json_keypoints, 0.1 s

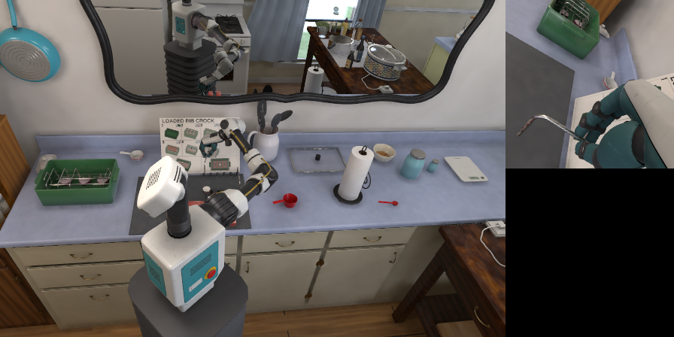R 463 -524 201, 13 12 -98, 77 62 18, 1, tips 15 37 125, 24 54 126, 7 53 126, -9 41 60, -21 41 54. Base. Camera -547 352 1312, 47 -58 -66, -73 -68 7
{"arm": {"points": [446.9, -537.8, 319.0, 454.8, -530.2, 199.0, 471.1, -517.2, 202.8], "thumb": [15.1, 37.4, 124.8], "index": [23.8, 53.5, 125.9], "middle": [6.7, 53.5, 125.8], "ring": [-9.5, 40.8, 60.2], "little": [-21.4, 40.6, 54.4]}, "base": [0.0, 0.0, 0.000]}

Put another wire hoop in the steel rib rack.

{"arm": {"points": [442.6, -539.6, 319.8, 451.3, -531.8, 200.0, 466.7, -519.5, 203.6], "thumb": [15.9, 45.0, 122.6], "index": [22.9, 49.8, 124.7], "middle": [6.0, 50.0, 124.5], "ring": [-9.5, 40.9, 60.1], "little": [-21.2, 40.6, 54.3]}, "base": [11.4, 10.3, 0.018]}
